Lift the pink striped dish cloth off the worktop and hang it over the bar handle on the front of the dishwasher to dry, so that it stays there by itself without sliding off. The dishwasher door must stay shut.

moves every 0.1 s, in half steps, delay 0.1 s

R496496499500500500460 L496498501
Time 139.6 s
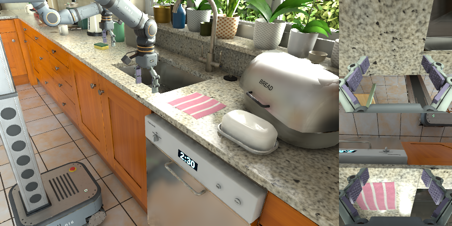C529 R481600482500600500438500579106e433494438 L408600650500600500562500421106e344554600

R504496497500490500460 L498498500505500493500
R518496498500476500460 L498498502512500484500
R528498500500464500460 L500500500521500473500
R533500502500456498460 L500498500524500468500
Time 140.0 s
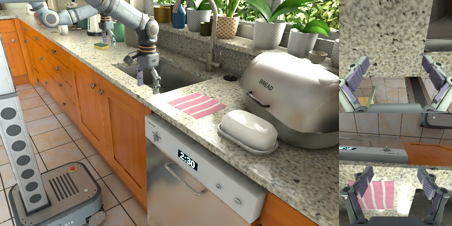C529 R483600481500600500433500574085e429500436 L408600650504600504562500421106e342555599

R535502503500454498468 L500498502526500466500
R537502503500452498500 L501498504526500468500
R537502505500454500500 L499498504521500473500
R539502505500454500500
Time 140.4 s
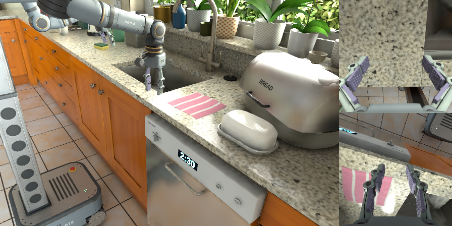C529 R490601482500600500414499552046e424519440 L408600650524595519562500421106e331560591

R539502503498454498500
R539502503498452498500
R539502503498452498500
R539502503500454498500
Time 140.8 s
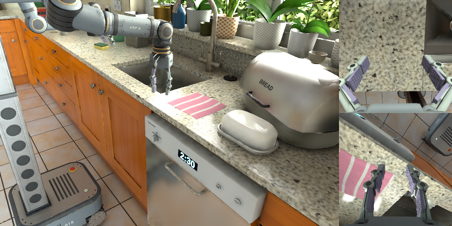C529 R496601482500600500405500531046e425526445 L409600651527594521562500421106e330560589

R539502503500454498500
R537500503500454498500
R537500503500452498500
R537500503500452498500
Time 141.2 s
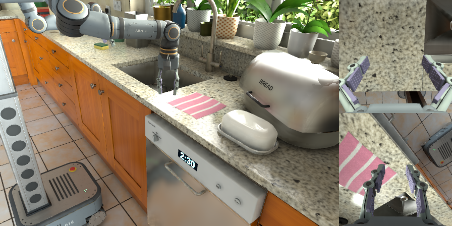C529 R503602483500600500400500505046e428531453 L408600651527594521562500421106e329560589

R539502503500452498500
R539500503500454498500
R539502503500454498500
R539500503498454498500
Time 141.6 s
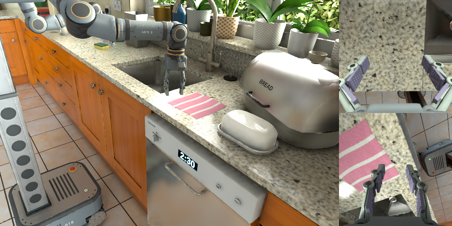C529 R511603483500600500403500475046e432534462 L409600651527594521562500421106e329560589

R539500503498454498500
R539500503498454498500
R537500503500452498500
R537500503500452500500
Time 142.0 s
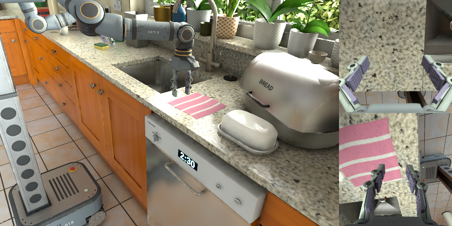C529 R517603483500600500411500454046e436534469 L409600651527594521562500421106e329560589

R529500502500462500500
R516498502
R504498501500490498500
hold
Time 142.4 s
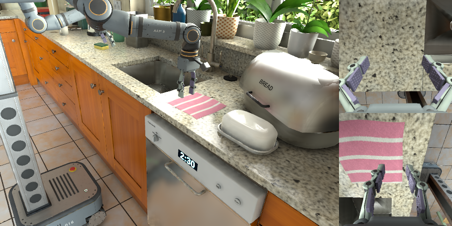C529 R522604484499600500422499437046e442531476 L409600651527594521562500421106e329560589

hold
hold
hold
hold
R494494501
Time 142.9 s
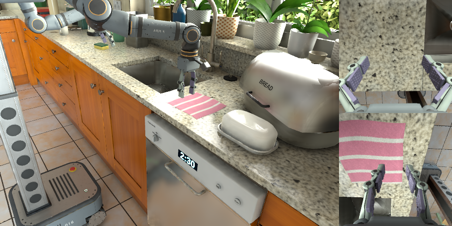C529 R522604484500600500423500436046e442531476 L408600650527594521562500421106e329560589

L496498501
hold
hold
L496498501
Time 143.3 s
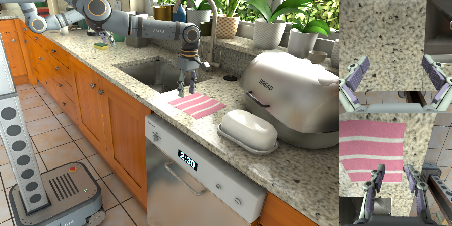C529 R521604484500600500423500436046e441531476 L408600651527594521562500421106e329560589

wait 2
R496496501
hold
R494494501e500510500 L496496501e505510503
Re499516496 Le506516503
Re499524492 Le509526505
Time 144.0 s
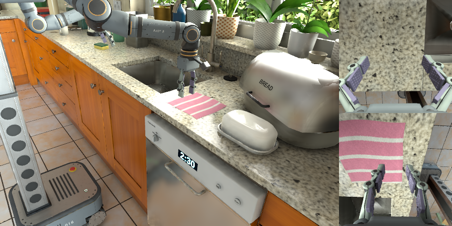C529 R521603484500600500423500436046e441531475 L408600651527594521562500421106e329561589

Re501526492 Le511528507
Re501532490 Le511534507
Re502534488 Le513538508
Re502538488 Le514544510
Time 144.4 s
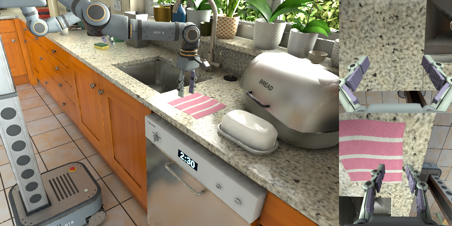C529 R521603484500600500423500436046e441536473 L408600651527594521562500421106e330565590

Re504540487 Le516546512
Re504542487 Le518548512
Re507540489 Le520548513
Re507540491 Le520546515
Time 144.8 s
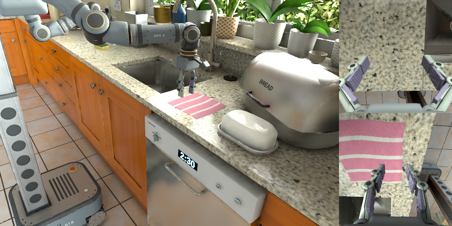C529 R521603484501600500423500436046e440544469 L408600651527594521562500421106e332575592

Re507540491 L498498500e520546513
Re507538493 Le522546515
Re507540495 Le522546515
Re507538495 Le524546517
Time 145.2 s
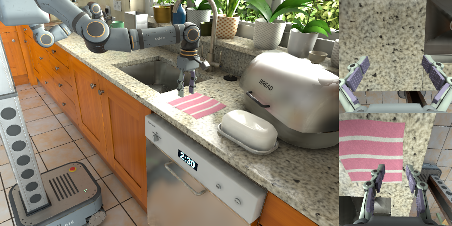C529 R521603484500600500423500436046e441549467 L408600651527594521562500421106e334580594

Re510540497 Le524544517
Re510540499 Le524544517
Re510538499 Le524540517
Re508532501 L496500501e522536515
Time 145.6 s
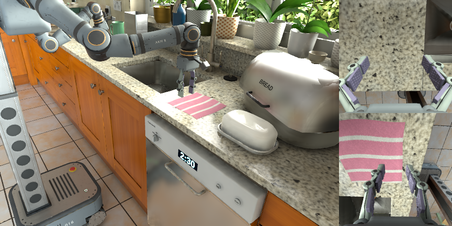C529 R521603484500600500423500436046e442555465 L408600651527594521562500421106e337588596

R496498501e508528503 Le518528514
Re507522505 Le515522510
L498500500
Re505512507 Le511512505
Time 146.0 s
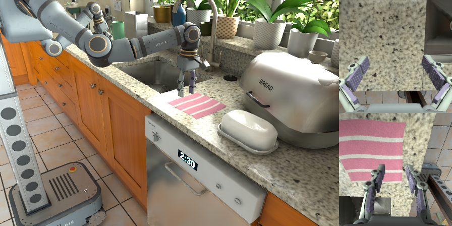C529 R521603484500600500423500436046e443560464 L408600651527594521562500421106e341594599

R496500499
R496500499
hold
hold
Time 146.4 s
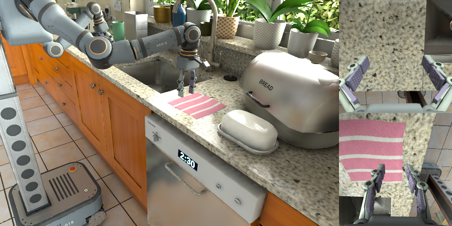C529 R521603484500600500423500436046e443561464 L408600651527594521562500421106e341595599

R496526501498500498500
R494552501496500499500
R494570503495500497500
R494568503
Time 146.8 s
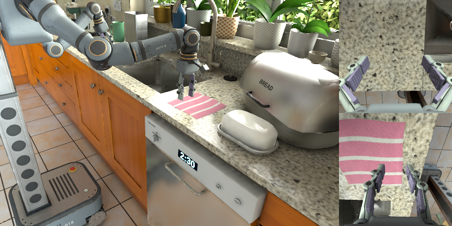C529 R521610484501600498423500436046e442564465 L408600651527594521562500421106e341595599

R496556501497498496500
R496542501
R496532499
R496526501
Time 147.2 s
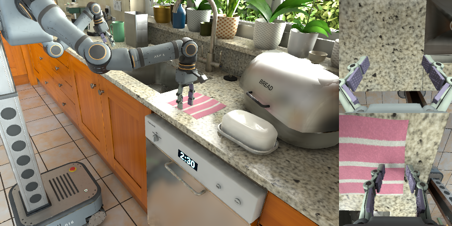C529 R521618484502600497423500436046e441566466 L408600651527594521562500421106e341595599

R496516501
R496508501
hold
hold
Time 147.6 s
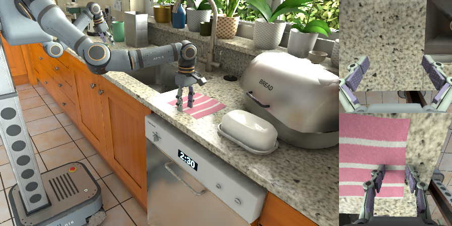C529 R521620484503600498423501436046e440567466 L408600651527594521562500421106e341595599

R496504501498500502490
R496504499498500502490
R496504501498500502490
hold
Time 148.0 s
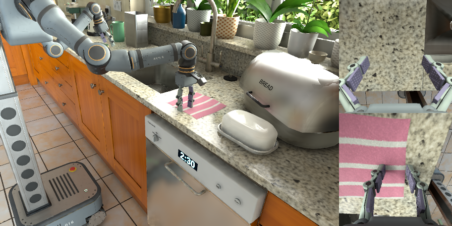C529 R521620484503600498423501436044e440567466 L408600651527594521562500421106e341595599

R494506499498500502490
R495506497498500502490
R495506497498500502490
R495506497498500502490
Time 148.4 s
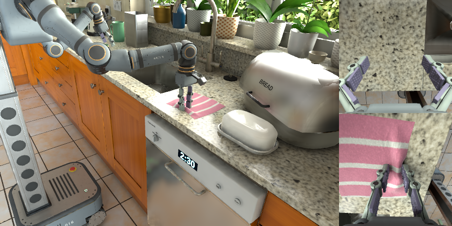C529 R521619484503600498423501436026e440567466 L408600651527594521562500421106e341595599

R495506497500500502490
R494506497500502502491
R494506497498502502494
hold
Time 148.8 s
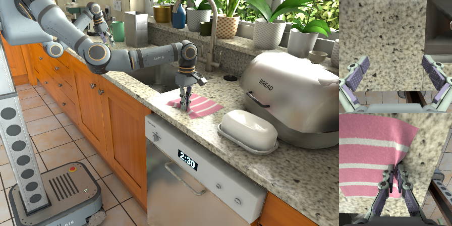C529 R521620484503600498423501436004e440567466 L408600651527594521562500421106e341595599

R496504499498500500495
hold
hold
hold
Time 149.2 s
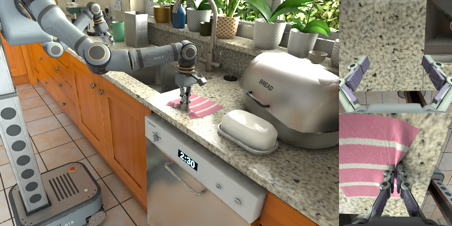C529 R521620484503600497423500436002e440567466 L408600651527594521562500421106e341595599

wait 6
R496502499
R496490499
R496476499
R498464500
R496454501
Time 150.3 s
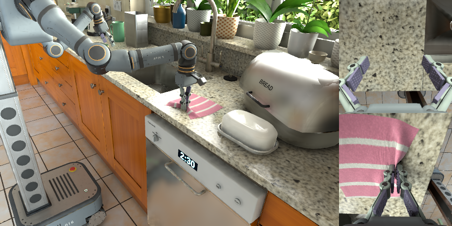C529 R521619484502600497423500436002e440567466 L408600651527594521562500421106e341595599

R496450501
R496448501502500502500
R498444500
R496440501
